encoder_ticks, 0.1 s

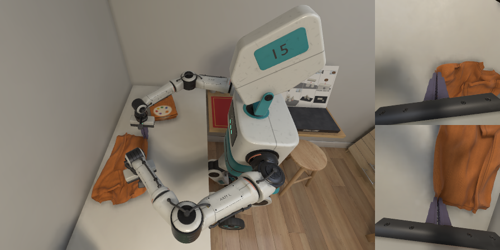R joints 91 12 -102 54 -84 79 -51, 605 -103 811, 4 0 -100, 100 5 4, 3. L joints 98 35 -104 85 95 -80 -9, 534 199 835, 4 1 -100, 85 53 3, 3. Torso joints 285. Base. Camera 309 506 1675, 4 -64 -77, -100 -8 1
3085,2181,890,2659,1095,2952,1467,3,3159,2452,860,3016,3132,1142,1941,3,285,0,0,2048

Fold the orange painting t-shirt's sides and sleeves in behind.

3102,2204,893,2704,1087,2943,1490,0,3183,2464,876,3029,3134,1122,1923,0,286,0,0,2048
